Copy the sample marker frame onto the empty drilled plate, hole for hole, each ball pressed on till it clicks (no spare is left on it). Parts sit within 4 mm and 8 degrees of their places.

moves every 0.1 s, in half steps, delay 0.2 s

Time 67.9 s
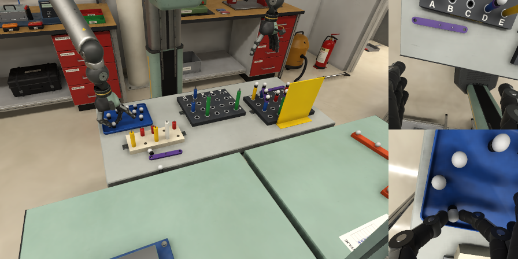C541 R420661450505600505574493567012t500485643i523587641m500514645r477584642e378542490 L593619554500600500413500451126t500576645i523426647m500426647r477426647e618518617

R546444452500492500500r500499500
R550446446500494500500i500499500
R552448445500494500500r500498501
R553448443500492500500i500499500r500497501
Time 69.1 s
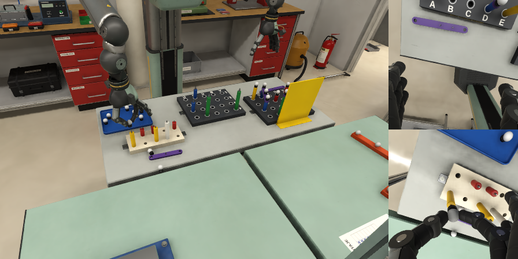C541 R446635421504600505563494577012t500485643i523578645m500514645r477578645e408533476 L593619554500600500413500451126t500576645i523426647m500426647r477426647e618518617

R499498503
hold
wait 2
R497498503
hold
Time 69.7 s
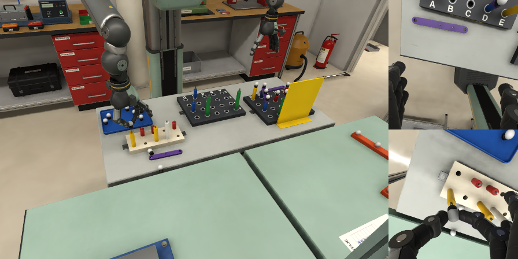C541 R447635420504600505563493578012t500485643i523578645m500514645r477577645e409533476 L593619554500600500413500451126t500576645i523426647m500426647r477426647e618518617

hold
hold
R500510500
R500520500
R501520502
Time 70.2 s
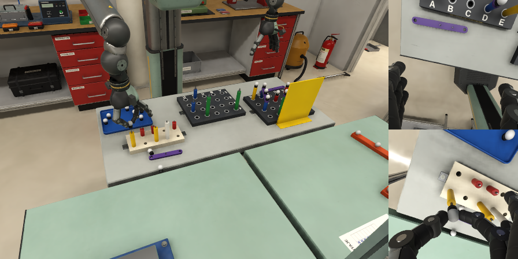C541 R447635420504600505563493578012t500485643i523578645m500514645r477577645e409533476 L593619554500600500413500451126t500576645i523426647m500426647r477426647e618518617

R499516503
R499512503
R499514503
R499508503
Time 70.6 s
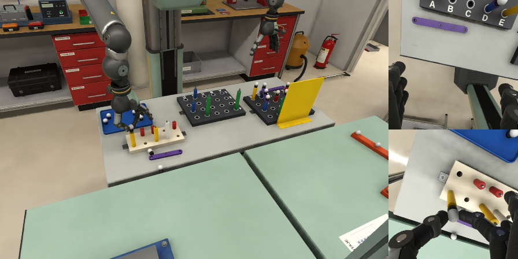C541 R447639420504600506563493578012t500485643i523578645m500514645r477577645e410536475 L593619554500600500413500451126t500576645i523426647m500426647r477426647e618518617

hold
hold
hold
R499512503
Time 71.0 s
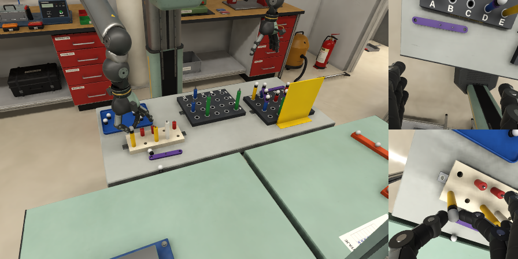C541 R447641420504600505563494578012t500485643i523578645m500514645r477577645e411537475 L593619554500600500413500451126t500576645i523426647m500426647r477426647e618518617

R497520503
R497526503
R497532503t500531482m500455468
Rt500531481m500454467
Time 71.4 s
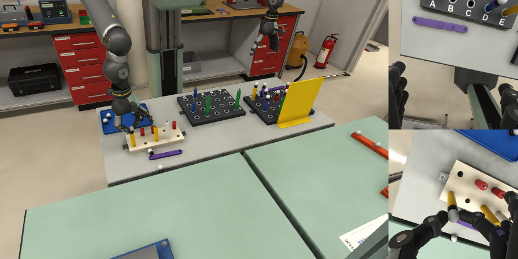C541 R447641420504600505563494578012t500485643i523578645m500514645r477577645e411537475 L593619554500600500413500451126t500576645i523426647m500426647r477426647e618518617

R495528504t500532480m500453465
R495516503
R493502503
R493490503m500452464
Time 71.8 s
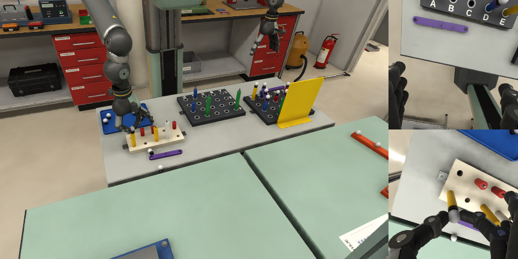C541 R448642420504600505563494578011t500486642i523578645m500515645r477577645e412538475 L593620554500600500413500451126t500576645i523426647m500426647r477426647e618518616

R495474504
R500448504
R502428510
R514420531
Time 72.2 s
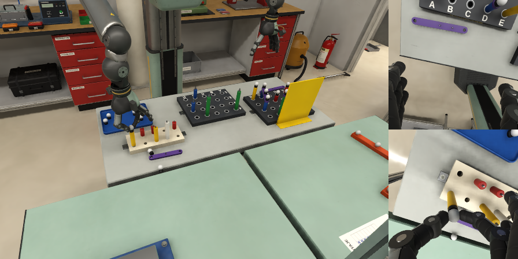C541 R447638420504600506562493578011t500486643i523577645m500515645r477577645e411536475 L593619553500600500413500451126t500576645i523426647m500426647r477426647e618519617

R530428555e474462510
R540448572e472472511
R546474585e482482508
R551492591
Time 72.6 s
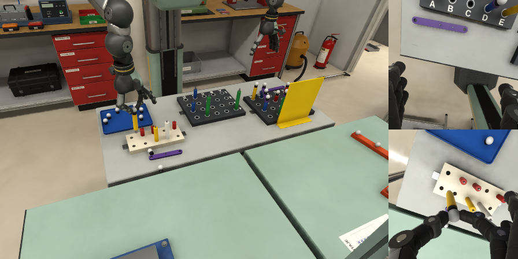C541 R452622430504600505562494578011t500486643i523577645m500515645r477577645e402527478 L593619554500600500413500451126t500576645i523426647m500426647r477426647e618518617

R552502593
R553508595
R549512592
R548514590
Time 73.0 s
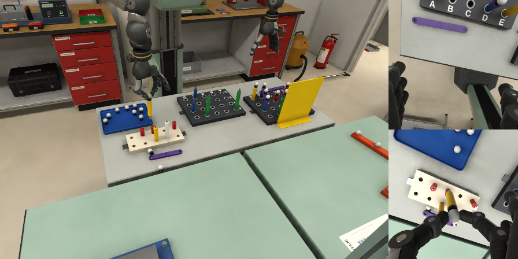C541 R462622447503600505563495578011t500486643i523577645m500515645r477577645e400526479 L593619554500600500413500451126t500576645i523426647m500426647r477426647e618519617

R548514590
R551514591e532504488
R551514591e542506487
R549514592502500499500e544508486
